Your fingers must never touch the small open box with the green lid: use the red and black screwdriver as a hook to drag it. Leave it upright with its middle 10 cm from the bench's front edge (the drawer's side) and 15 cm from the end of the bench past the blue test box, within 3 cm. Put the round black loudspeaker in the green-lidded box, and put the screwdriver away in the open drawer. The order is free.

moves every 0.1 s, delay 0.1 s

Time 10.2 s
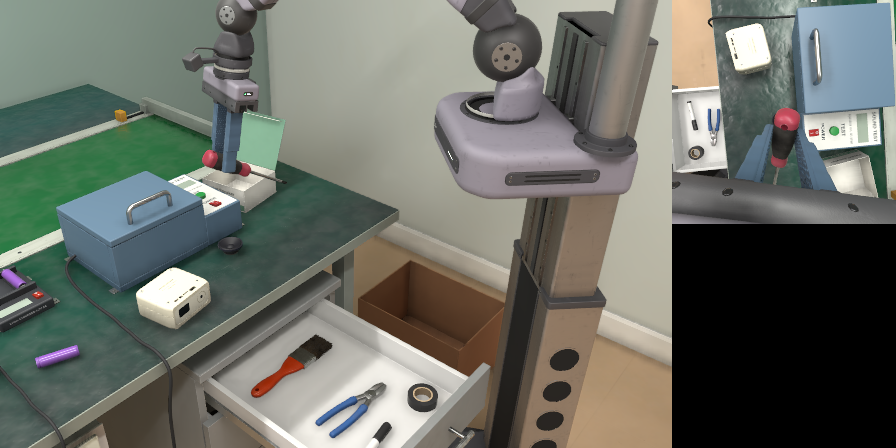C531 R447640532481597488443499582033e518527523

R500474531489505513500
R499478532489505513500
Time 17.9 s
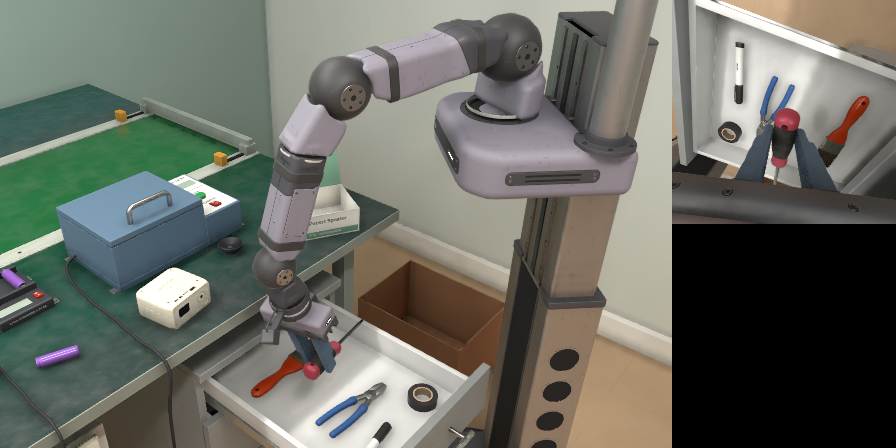C531 R493725482523595523416508553033e502585479

R491549519508509512500
R490545521505510511500
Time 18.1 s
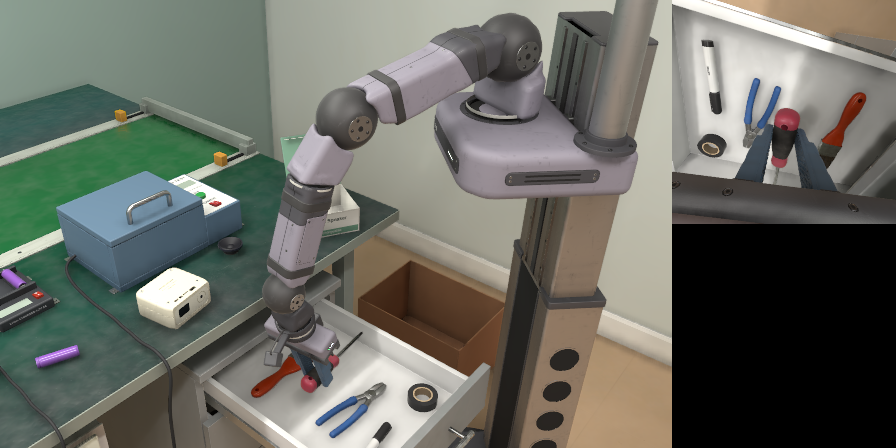C531 R491736486516594529418497558033e505596478

R493538518502507506500
R497530512499503501500
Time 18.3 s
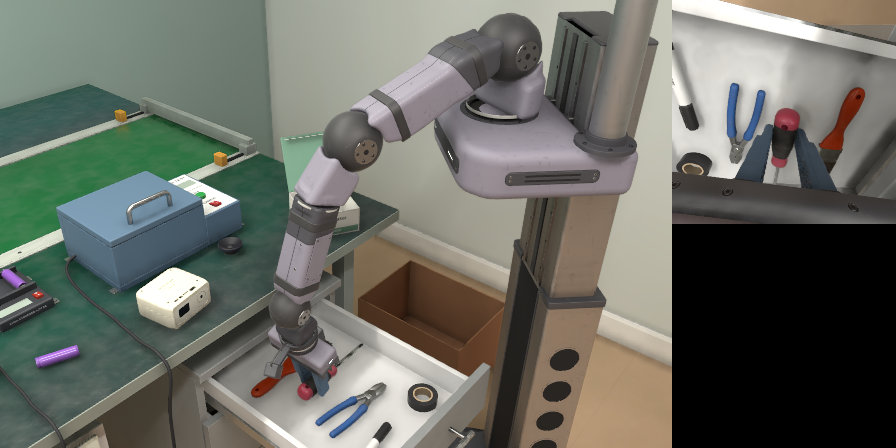C531 R489746490512595530423489563033e507606480

R500521508
R501513505499500499500
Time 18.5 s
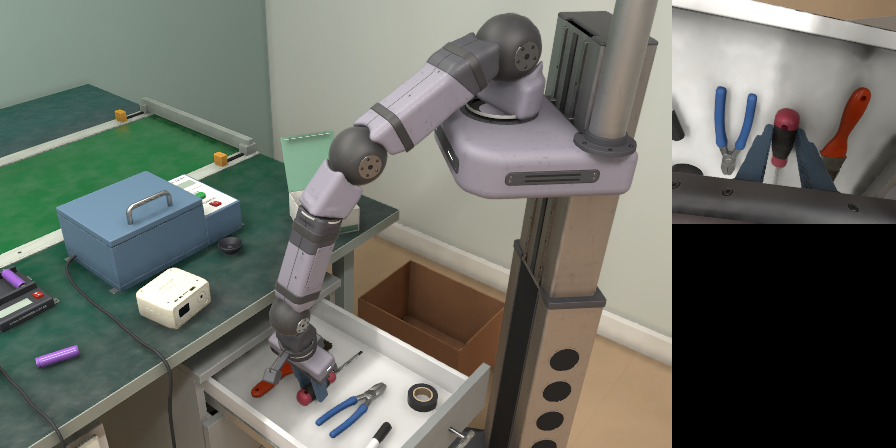C531 R489752492513595529424490564033e510614484

R500506502
hold
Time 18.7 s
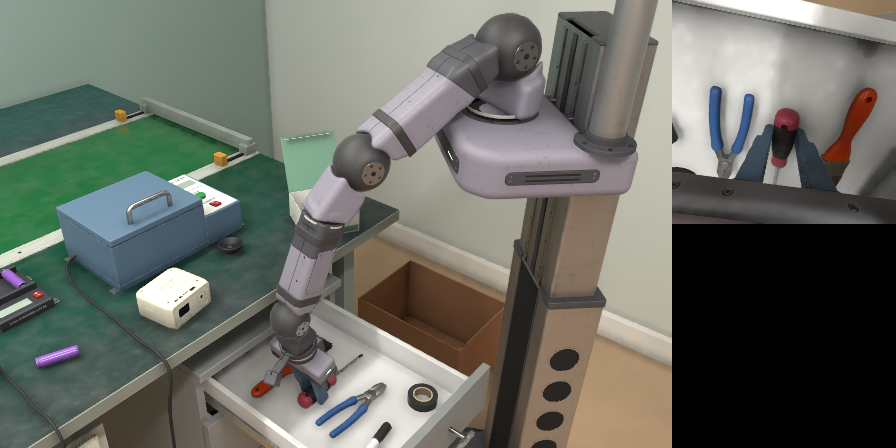C531 R489754493513595529424491564033e511618486

hold
R500499500500500499500
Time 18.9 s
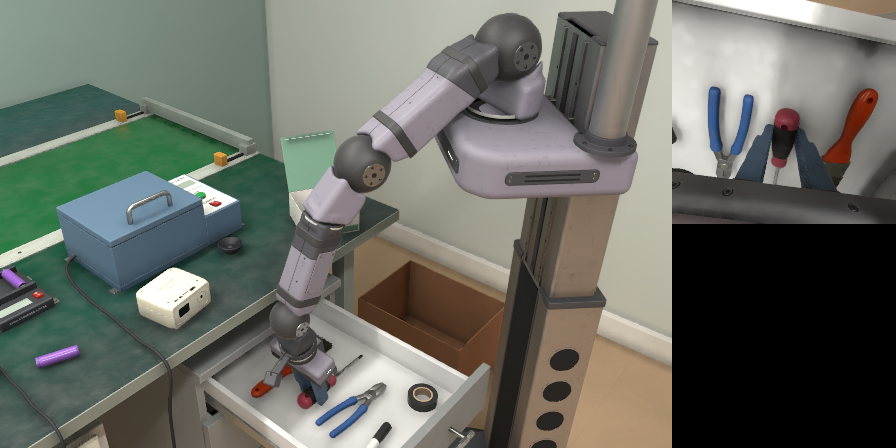C531 R489754493513595529424491564033e511619486

hold
hold
